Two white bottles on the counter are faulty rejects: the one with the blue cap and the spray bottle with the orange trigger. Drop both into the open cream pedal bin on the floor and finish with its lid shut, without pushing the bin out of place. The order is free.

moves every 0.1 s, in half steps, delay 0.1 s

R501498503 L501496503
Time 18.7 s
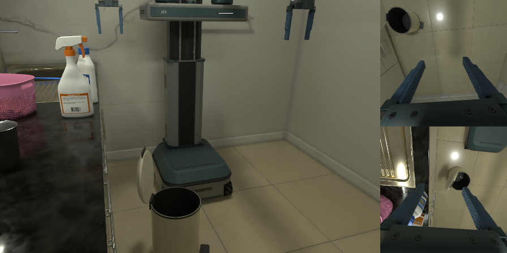C521 R414521578500600500595500530080e424458601 L602521534500600500596500529080e595458559

R501498498500502500500
R501498489497506501500
R504498475495514502500
R506496463494520503500
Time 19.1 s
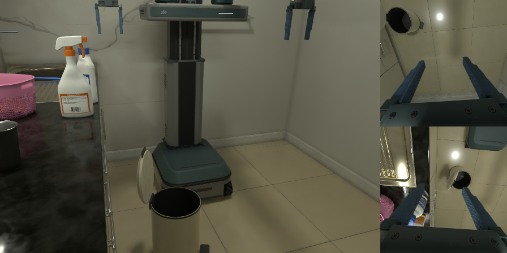C521 R414521576500600499596501527080e425458600 L602521534500600500596500529080e596458559

R506496451490526506500
R506496442489532508500
R509494437487534507500
R508494434488534505500
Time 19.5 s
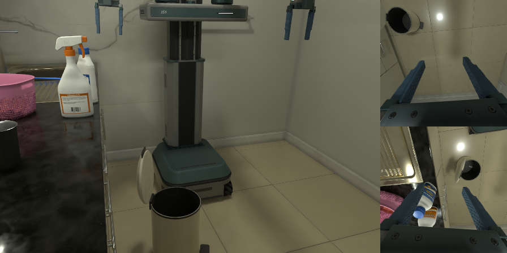C521 R416520565494600493600506507080e428458594 L602521534500600500596500529080e596458559

R507494436488534505500
R507492436487534507500
R507492436487536507500
R508490434487536507500
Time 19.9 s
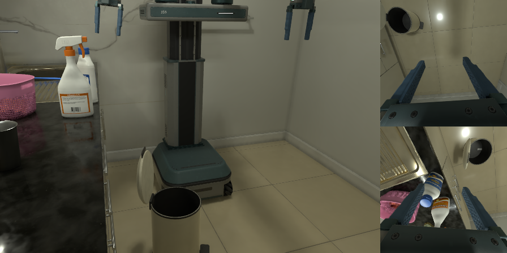C521 R418520551488598486598510481080e432458585 L602521534500600500596500529080e595458559

R507490436487534507500
R507490436487534507500
R506490438487534507500
R507488436487534507500
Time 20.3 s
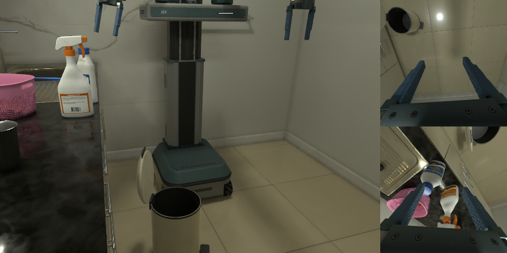C521 R420518536479596482589511455080e437458574 L602521534500600500596500529080e595458559

R509488437487534507500
R506488438488536505500
R506488438488536505500
R506486438487534507500
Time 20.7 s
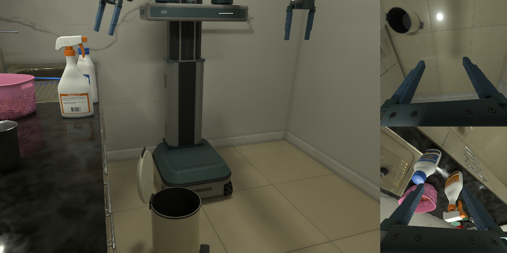C521 R422517522470593481574510433080e443458561 L602521534500600500596500529080e595458559

R508486438487534507500
R508486438487534507500
R508486438487534507500
R506486438489534508500
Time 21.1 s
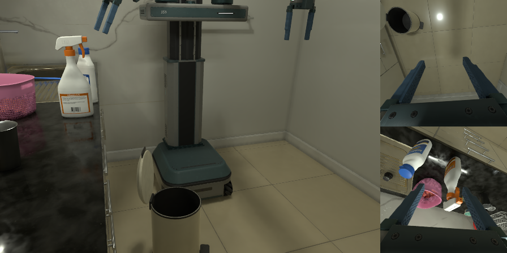C521 R423514509461590481554506416080e449458548 L602521534500600500596500529080e595458559

R506486442490532506500
R506488451490528506500
R506490464491522504500
R503492477495516502500
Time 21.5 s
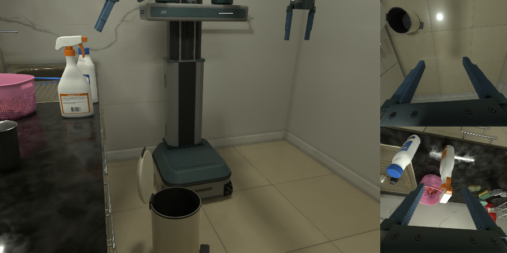C521 R425513497453587485534502406080e454458533 L602521534500600500596500529080e595458559

R501492489496508503500
hold
R502496501500500500500
hold
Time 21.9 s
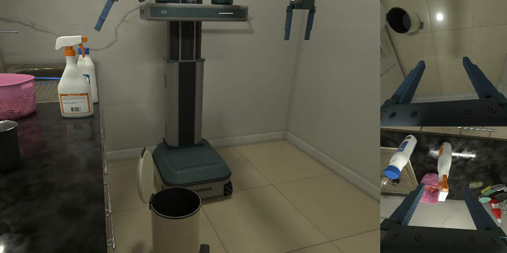C521 R425512494451586485529500404080e456458529 L602521534500600500596500529080e595458559

R499496502
R500500504 L499500502
R501512503e500516500 L499512502e501516498
R501530503e499532497 L501530503e501532498
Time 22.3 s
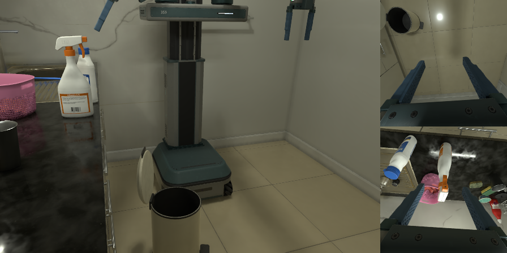C521 R425513494452586486529500404080e456458529 L602521534500600500596500529080e595458559

R499544502e496544498 L501544503e501544498
R499554502e493546496 L501554503e501546498
R501554503e493546496 L501556503e501546498
R501550503e498544499 L501552503e501544498
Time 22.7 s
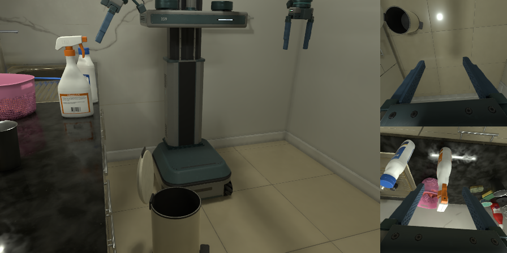C521 R425523494453587486529500404080e455466528 L602531534500600500596500529080e595466559

R501548503e501544498 L501552503e501544498
R501548503e499544497 L499554502e501544498
R501546503e503544499 L499550502e501544498
R501534503e506542501 L499538502e501542498
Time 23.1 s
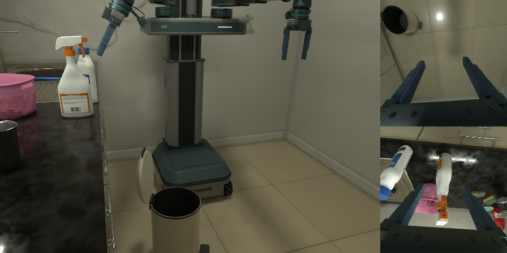C521 R425533494453587486529500404080e455476528 L602541534500600500596500529080e595476559

Re504524500 L501520503e501524498
Le501506498
R499494502 L501494503
hold
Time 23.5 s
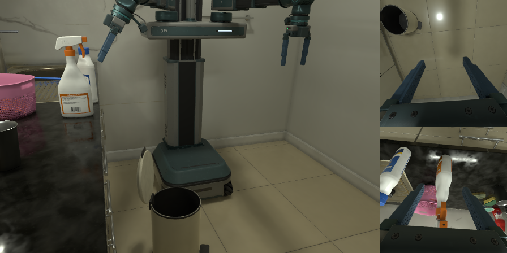C521 R425536494452586486529500404080e456482529 L602545535500600500596500529080e595482559

hold
R493496501
R483494498
R467494494
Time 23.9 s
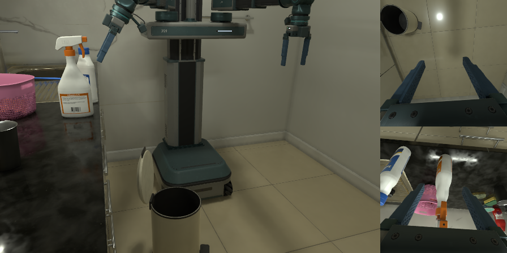C521 R424536494452586486529500404080e456482529 L602545534500600500596500529080e595482559

R454496489
R442496485
R436494484
R437494487
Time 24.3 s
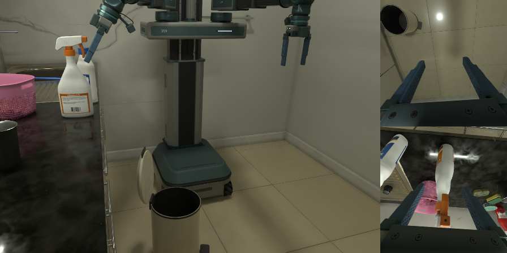C521 R414536491452586486529500404080e448482526 L602545534500600500596500529080e595482559

R443494488
R456494490
R465494493
R477494497499500502500
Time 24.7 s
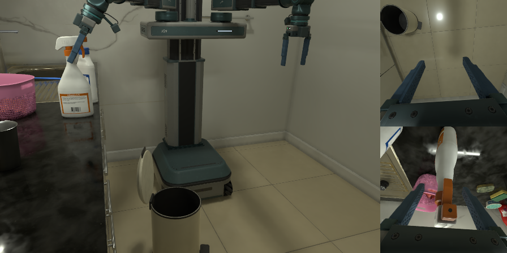C521 R403536487452586486529500404080e437482522 L602545534500600500596500529080e596482559

R487494500
R495494502
hold
R499496502500500500460
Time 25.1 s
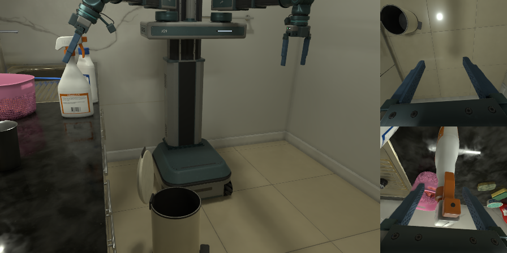C521 R400536487451586485529500404080e434482521 L602545534500600500596500529080e595482559

R501496503500500500460
R501496503500500500460
hold
R501494503500500500460
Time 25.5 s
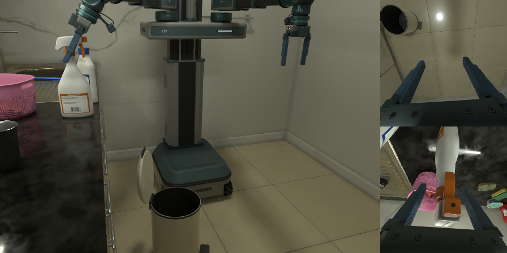C521 R400536487451586486529500404066e434482521 L602545534500600500596500529080e595482559

R501494503500500500460
R501496503500500500460
R501496503498500499460
hold
